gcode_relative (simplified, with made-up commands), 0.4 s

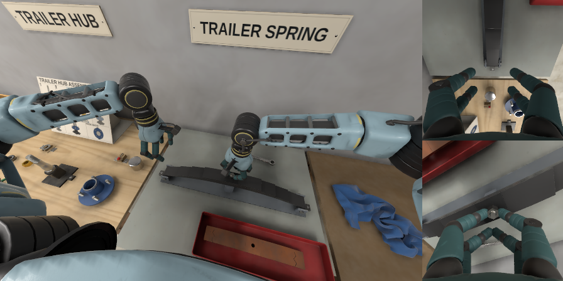R 396 -8 134, 1 0 -100, 41 91 0, 11, tips 18 -13 129, 19 15 130, -19 5 127, -19 -6 127. L 380 260 211, 0 0 -100, -100 0 0, 56, tips 19 36 131, 19 -36 131, -19 -36 131, -19 36 131. Base. Camera 129 20 607, 63 15 -76, 23 -97 0

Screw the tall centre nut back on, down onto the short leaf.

T1 G91 G1 X-13.1 Y-9.8 Z0.0 A0.3 B0.0 C-50.1 S0.0
T1 M100 (thumb) 0.1 -0.8 1.0
T1 M100 (index) 0.0 2.6 2.0
T1 M100 (middle) 0.0 2.1 2.3
T1 M100 (ring) 0.0 -2.4 1.9
T2 G91 G1 X0.0 Y0.0 Z0.0 A0.0 B0.0 C0.0 S56.8
